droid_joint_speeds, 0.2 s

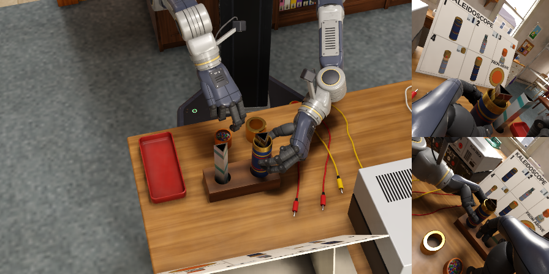R joints 5 13 -18 100 13 -75 -14, 484 -86 131, 0 0 -100, 88 48 0, 53, tips 15 12 124, 24 80 126, 7 81 125, -10 41 63, -22 39 56. L joints -14 15 9 61 77 -33 -12, 580 -13 97, 17 -91 -37, -98 -18 0, 36, tips 15 -21 124, 25 -70 125, 6 -72 125, -10 -43 56, -22 -42 51. Torso joints 648. Base. Camera 1470 -126 1311, -62 -1 -79, 4 100 -4

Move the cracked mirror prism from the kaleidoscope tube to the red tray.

[-0.25, 0.66, -0.15, -0.09, -0.23, -0.43, 0.83, 0.46, 0.000, 0.000, 0.000, 0.000, 0.000, 0.000, 0.000, 0.000, 0.000, 0.000, 0.000, 0.007, -0.002, 0.001, 0.008, 0.00, 0.00, 0.00, 0.01, -0.01, 0.00, 0.01, 0.79, 0.000, 0.000, 0.000, 0.000, 0.000, 0.000, 0.000, 0.000, 0.000, 0.000, 0.000, 0.000, 0.000, 0.000, 0.000, -0.002, 0.000, 0.000, 0.00]
